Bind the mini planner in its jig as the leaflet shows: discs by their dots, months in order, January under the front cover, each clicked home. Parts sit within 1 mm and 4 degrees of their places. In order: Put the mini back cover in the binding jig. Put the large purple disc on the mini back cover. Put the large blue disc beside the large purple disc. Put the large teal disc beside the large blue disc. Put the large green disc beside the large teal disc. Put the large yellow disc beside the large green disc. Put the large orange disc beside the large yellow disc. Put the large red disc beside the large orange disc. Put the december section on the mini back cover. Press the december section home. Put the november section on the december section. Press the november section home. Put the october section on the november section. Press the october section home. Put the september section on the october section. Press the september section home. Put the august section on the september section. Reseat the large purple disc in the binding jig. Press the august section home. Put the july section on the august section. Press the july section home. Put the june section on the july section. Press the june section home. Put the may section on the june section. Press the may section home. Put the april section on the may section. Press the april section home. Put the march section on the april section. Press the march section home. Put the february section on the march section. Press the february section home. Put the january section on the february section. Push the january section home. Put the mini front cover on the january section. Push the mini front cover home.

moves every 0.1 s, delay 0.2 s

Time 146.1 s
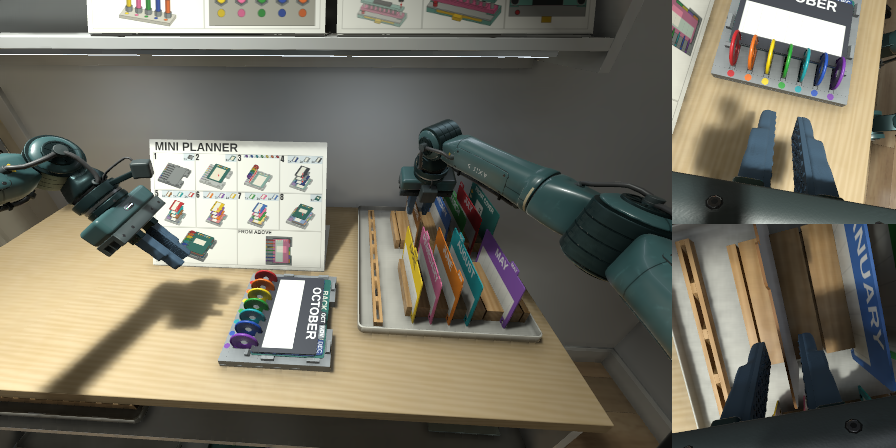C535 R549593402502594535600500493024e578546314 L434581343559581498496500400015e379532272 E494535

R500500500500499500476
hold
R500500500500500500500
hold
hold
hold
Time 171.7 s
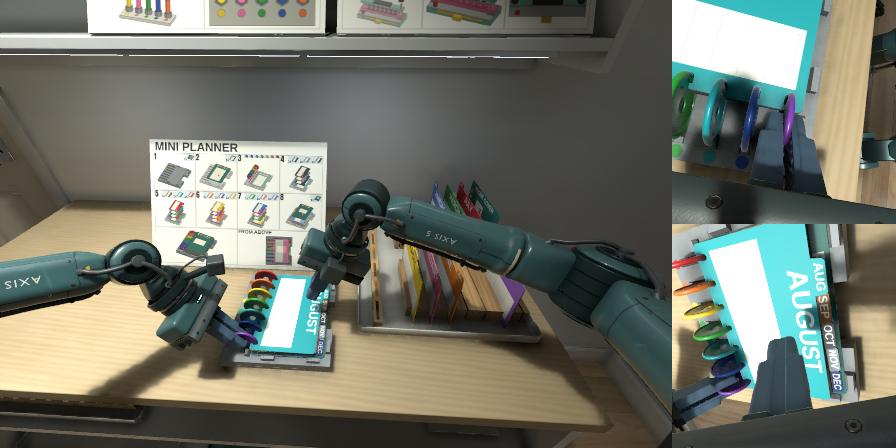C535 R488600341458591501591542495000e579561311 L460611323559581494494498400004e380542273 E494535

hold
L500498499502500500500
L500496499503500500500
L500492500
L500488500501500500500
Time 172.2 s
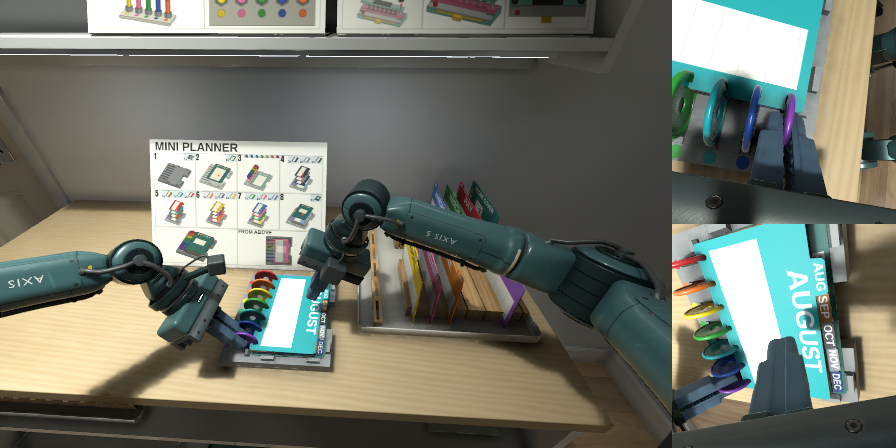C535 R488600341458591501591542495000e579561311 L460610323559581496494499400004e379542273 E494535

L500485500
L500485500
L500490500
L500496500
hold
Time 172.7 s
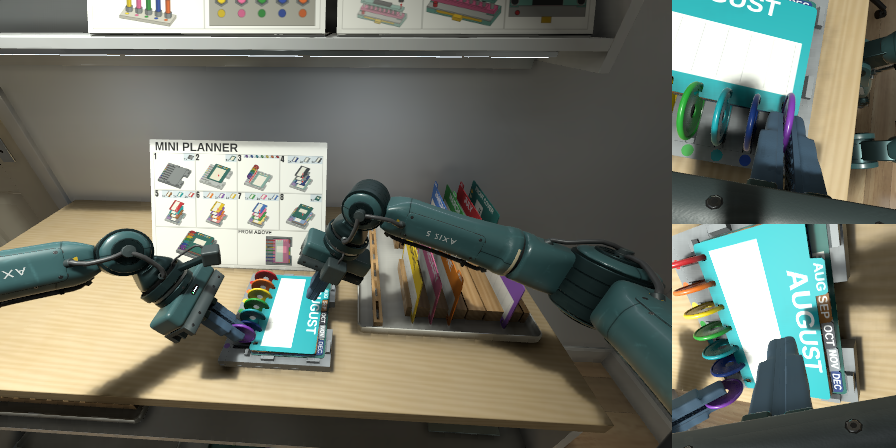C535 R488600341458591501591542495000e579561311 L460604323558581497494500400004e378539271 E494535

hold
hold
L500503500e500498502
L500506500e501499502
L500510500
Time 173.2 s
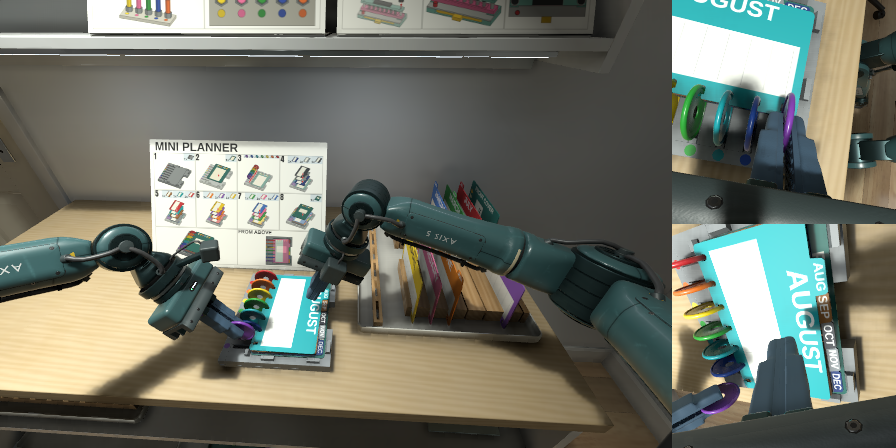C535 R488600341458591501591542495000e579561311 L460604323558581497494500400004e379539272 E494535

L500513500
L500513500
L500512500
L501512500
L502513500
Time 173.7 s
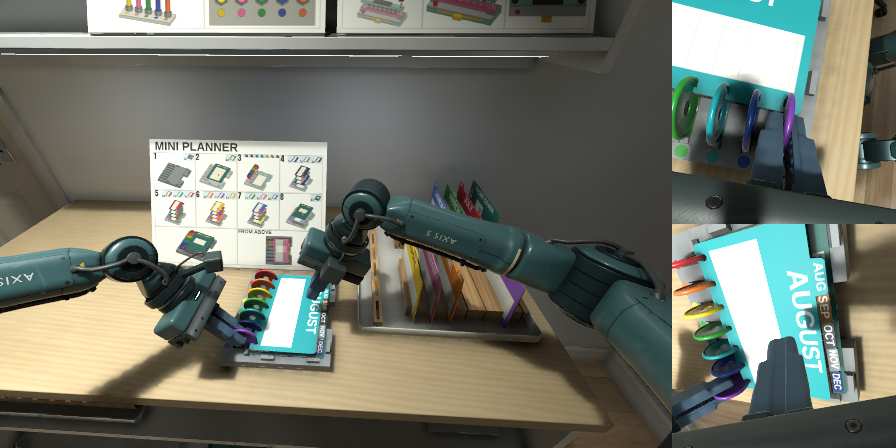C535 R488600341458591502591542495000e579561311 L460610323559581497494500400004e379541273 E494535

L502512500
R500501501 L503514499
L503515499
hold
L503514499
L503513499
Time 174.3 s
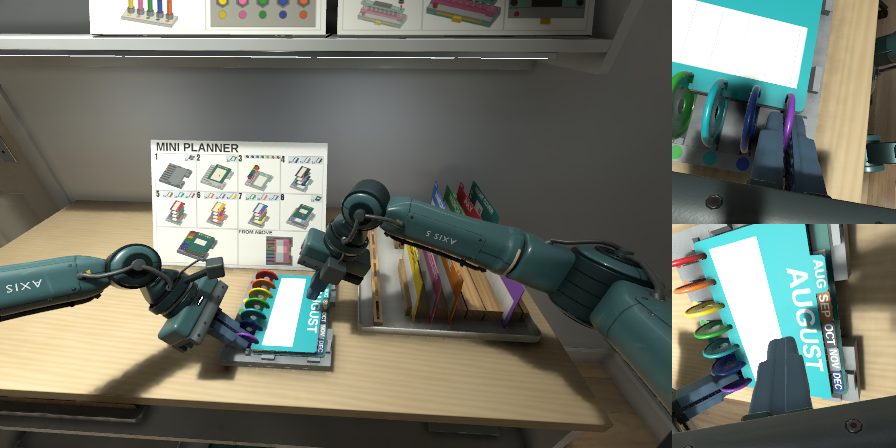C535 R488600342458591502591542495000e579561312 L461611324560580497494501400004e380543273 E494535

L502508499
L500502499
L500499500
L500497500
L500496500
hold
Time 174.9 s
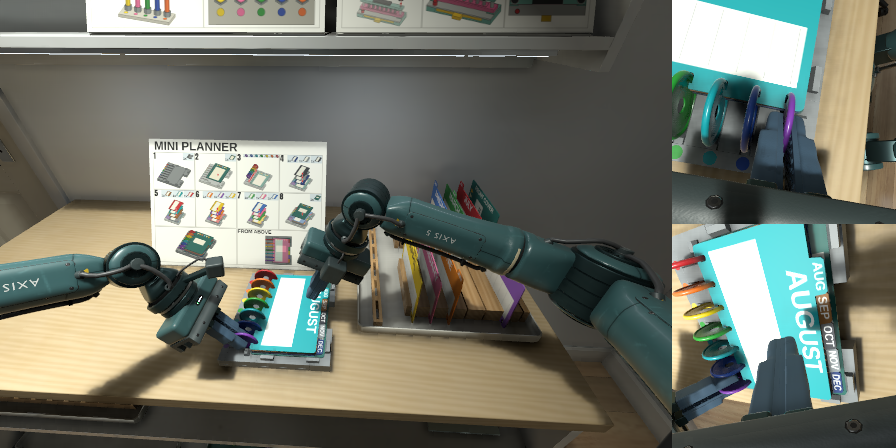C535 R488600341458591501591542495000e579561311 L460611323558581497494500400004e379542273 E494535

hold
hold
L500501500
L500502500501500499511
hold
hold
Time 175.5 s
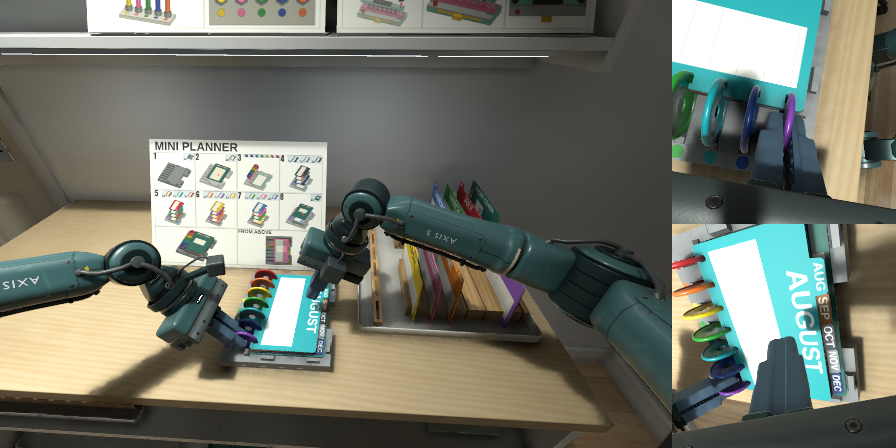C535 R488600341458591501591542495000e579561311 L460611323558581496494500400005e379542273 E494535

hold
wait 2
L500499500
L500493500
L500485501
L499474502e498488499
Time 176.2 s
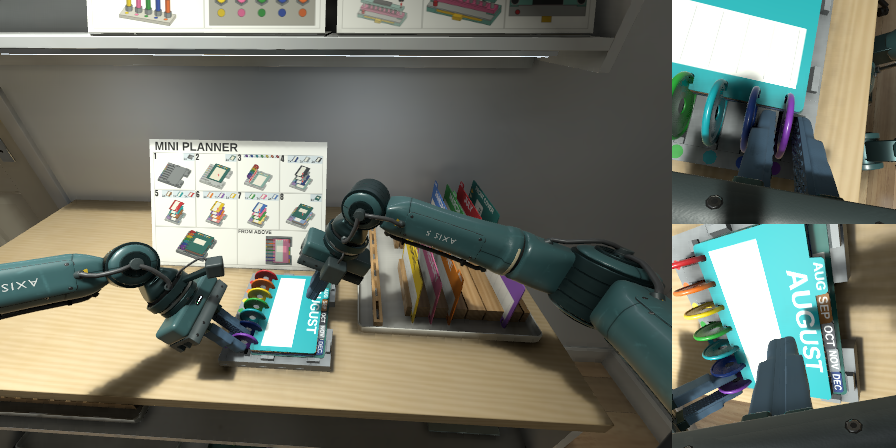C535 R488600341458591501591542495000e579561311 L460610323559581497494501400015e379541272 E494535

L498467505e499484498
L495470516
L491478527
L488484535500500499500
L487489537
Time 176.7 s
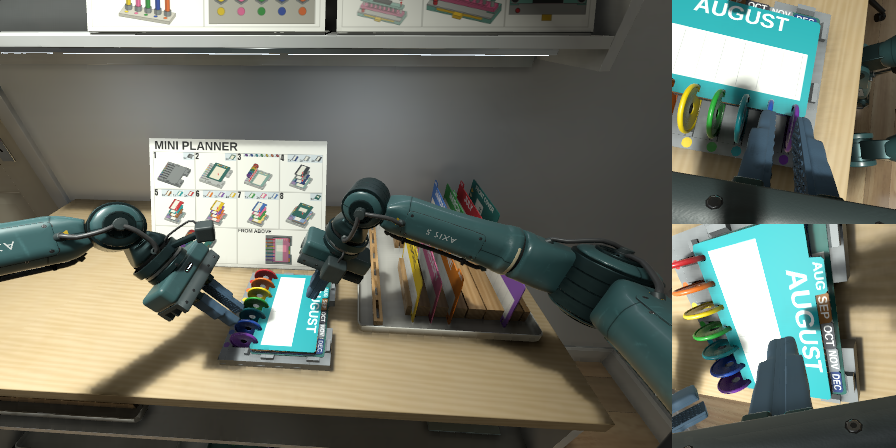C535 R488599342458591502591542495000e579561311 L458595330559581497494501400015e380535273 E494535

L490493528
L494496517
L497498508
hold
hold
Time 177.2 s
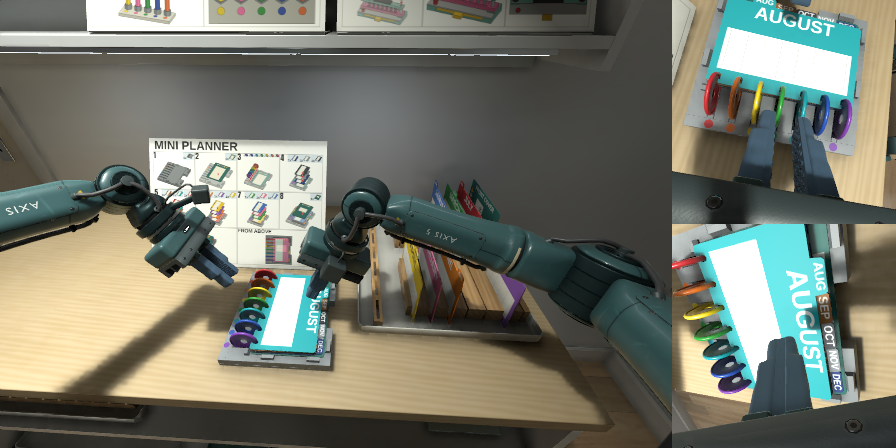C535 R488599341458591502591542495000e579561311 L454591343559580497494501400015e384536279 E494535

hold
R493502500
R485505501
R473509502
R464513502
R466516501
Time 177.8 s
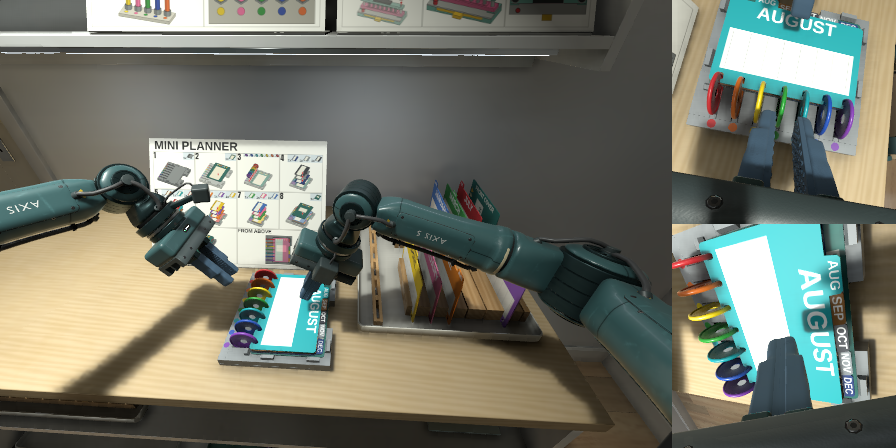C535 R479602342458591501591542495000e573562312 L453591343559580497494501400015e384536279 E494535

R475518501
R486518501
R495516500
R498515500
R498518500
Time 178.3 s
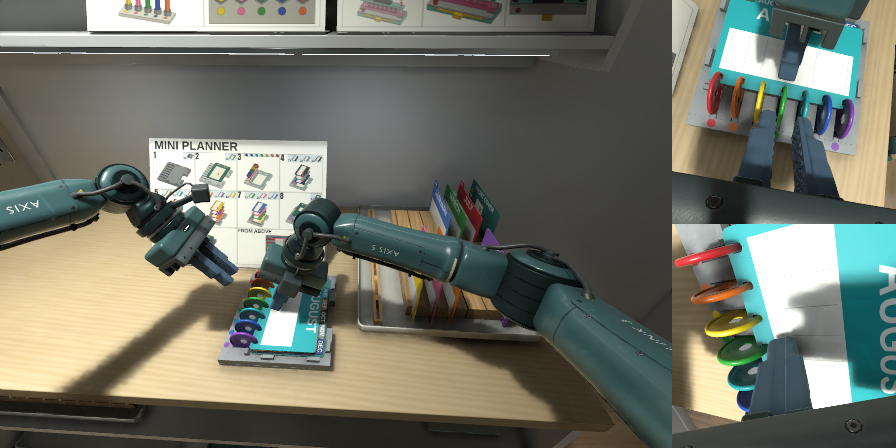C535 R470609343458591502590542495000e562565313 L453591343559580497494501400015e384536279 E494535

R498517500
hold
R498513500
R499507500
R500493500
R502478500500500500524
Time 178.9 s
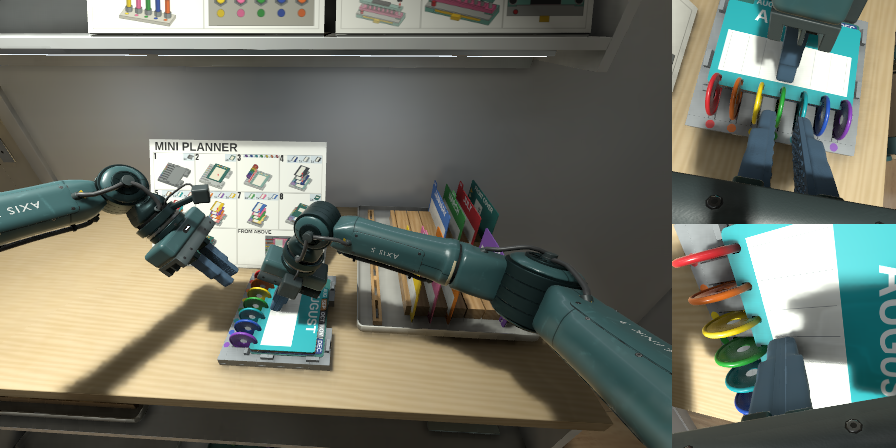C535 R470610343458591502591542495000e562565313 L453591343559580497494501400015e384536279 E494535

R509468504501500500500
R518470509501500498500
R531477516502501496500
R542482522504501495500 L500501500
R550482526504501495500
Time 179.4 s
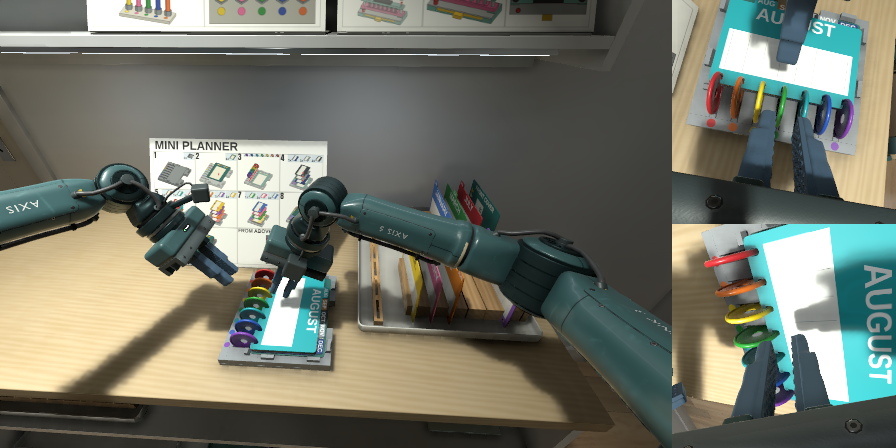C535 R475597345460592503592540495023e567558315 L453591343559580497494501400015e384536279 E494535

R553481528504501494500
R553481528504501493500
R553481528505501493500
R554482528505501493500
R554482528504501494500
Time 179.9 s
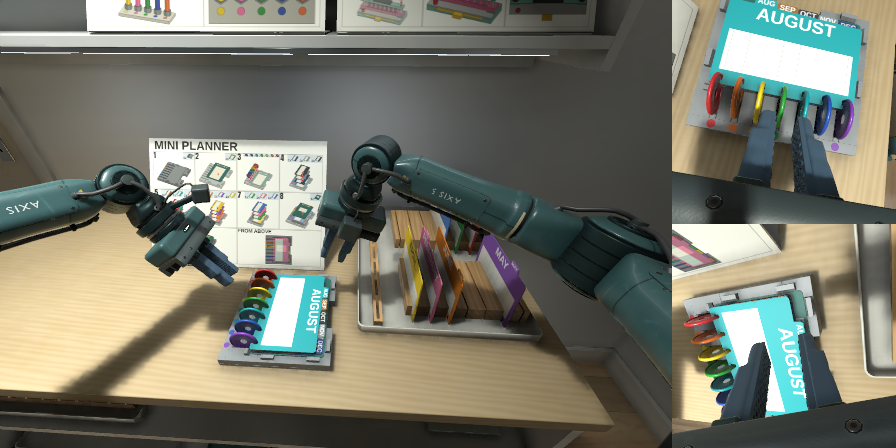C535 R503587360470595511595530496024e582550313 L454591343559580497494501400015e384536279 E494535

R554484528504501494500
R554487528505502493500
R555492527505502493500
R556497527504501493500
R558499528504501493500
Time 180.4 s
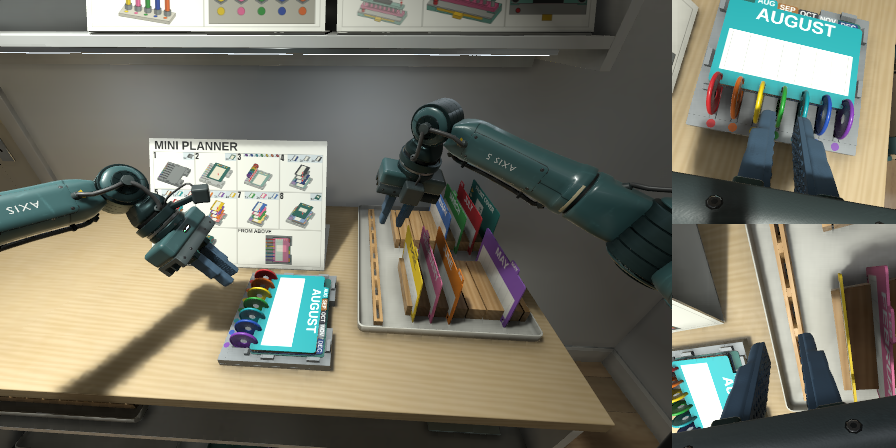C535 R533579375482596520598519496024e592543309 L454591343559580497494501400015e384536279 E494535

R557500527505501494500
R557500527505501494500
R556500526505501493500
R554500525505501494500
R548500522504501495500
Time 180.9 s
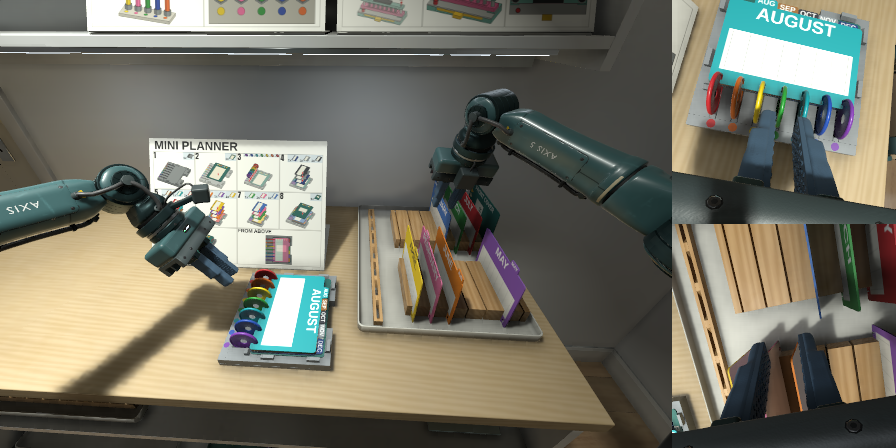C535 R564578390494596528600508496024e596541307 L454591343559580497494501400015e384536279 E494535

R535500517503501496500
R521500511502501497500
R509499505
R502499502501500499500
hold
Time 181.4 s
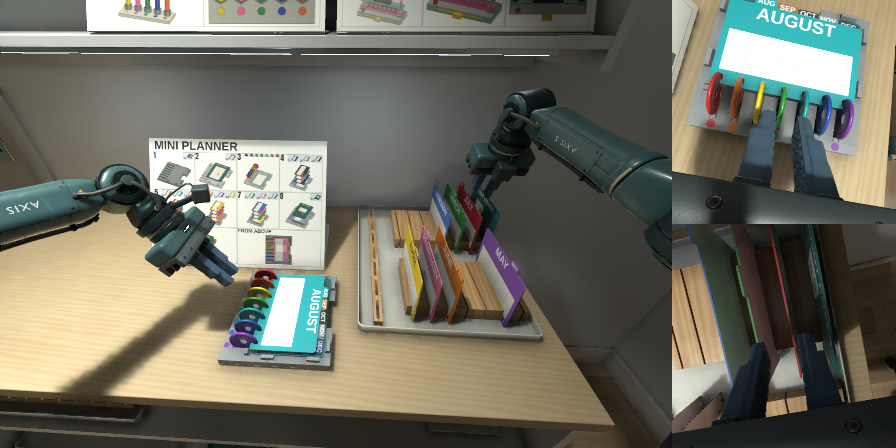C535 R584578399502594534600500494024e595539308 L454591343559580497494501400015e384536279 E494535

hold
R500507500
R500514501
R500520501
R500522501500500501500
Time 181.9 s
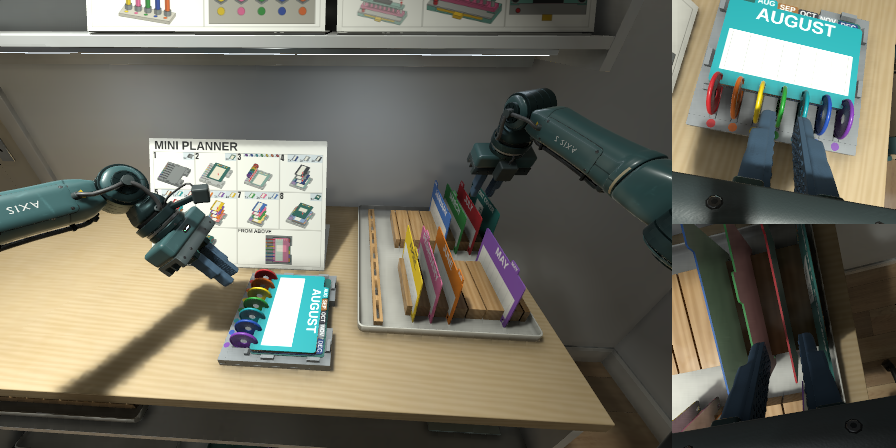C535 R584580400502594534600500494024e595541308 L454591343559580497494501400015e384536279 E494535

R500522500
R500520500
R500514500
R500507500
R500502500
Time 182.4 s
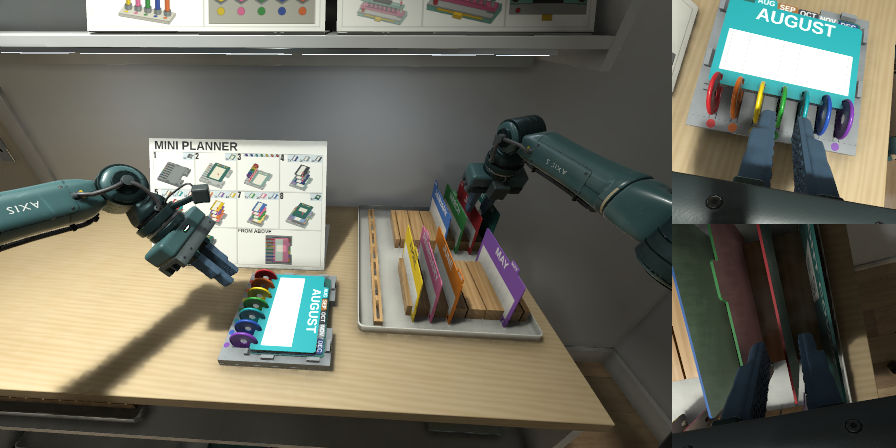C535 R584591400501594534600501494024e595545307 L454591343559580497494501400015e384536279 E494535

R500501500
R500500500500500500476
hold
hold
hold
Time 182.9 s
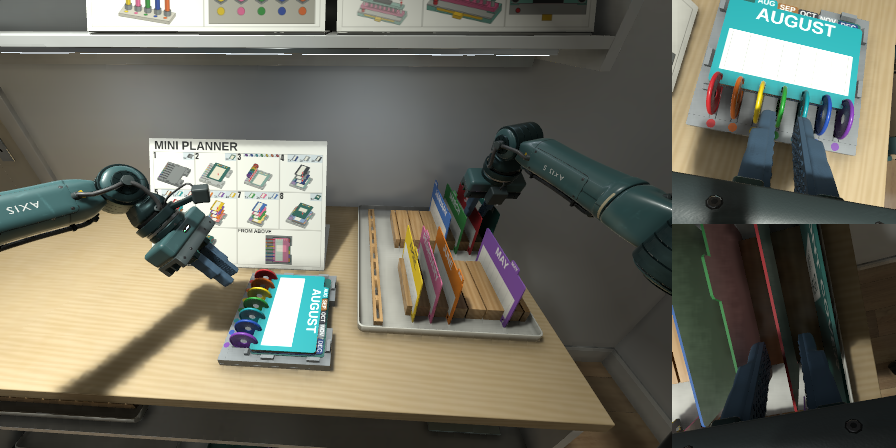C535 R584592400501594534600501494016e595546307 L454591343559580497494501400015e384536279 E494535

hold
R499500500
R499500500500500500500
hold
hold
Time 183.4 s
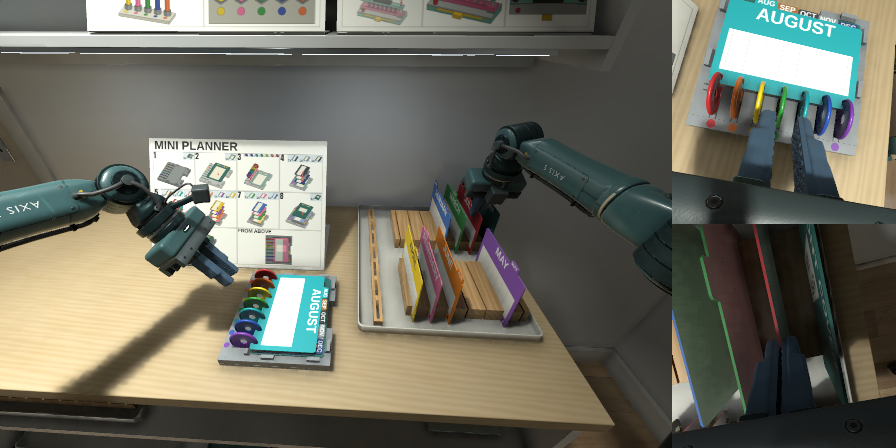C535 R584592400502594534600500494001e595546307 L454591343559580497494501400015e384536279 E494535

R499490500
R499479499
R500467497502500503500
R503459494505501507500
R507454488510502513500e534489477
